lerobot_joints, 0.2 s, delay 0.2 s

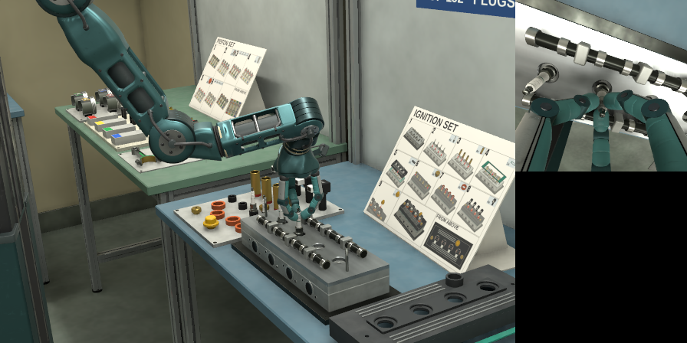R joints 6 23 79 41 -106 89, 501 28 115, 0 0 -100, 9 -100 0, 8, tips 0 -12 151, 11 6 151, -11 7 152. Torso joints 845. Base. Camera 180 -1392 715, 16 93 -33, 98 -18 -6
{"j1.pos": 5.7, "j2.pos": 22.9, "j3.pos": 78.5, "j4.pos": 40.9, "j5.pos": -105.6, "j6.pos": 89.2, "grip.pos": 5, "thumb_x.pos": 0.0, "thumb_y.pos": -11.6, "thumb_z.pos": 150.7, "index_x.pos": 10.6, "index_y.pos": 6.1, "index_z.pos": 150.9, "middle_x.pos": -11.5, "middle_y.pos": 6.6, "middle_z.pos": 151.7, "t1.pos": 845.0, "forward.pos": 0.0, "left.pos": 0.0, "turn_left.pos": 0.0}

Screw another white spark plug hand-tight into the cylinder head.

{"j1.pos": 3.1, "j2.pos": 12.8, "j3.pos": 94.0, "j4.pos": 28.7, "j5.pos": -79.1, "j6.pos": 133.5, "grip.pos": 0, "thumb_x.pos": 0.0, "thumb_y.pos": -3.5, "thumb_z.pos": 146.4, "index_x.pos": -1.4, "index_y.pos": -0.4, "index_z.pos": 143.0, "middle_x.pos": 2.3, "middle_y.pos": -1.8, "middle_z.pos": 142.9, "t1.pos": 845.0, "forward.pos": 0.1, "left.pos": 0.0, "turn_left.pos": 0.0}
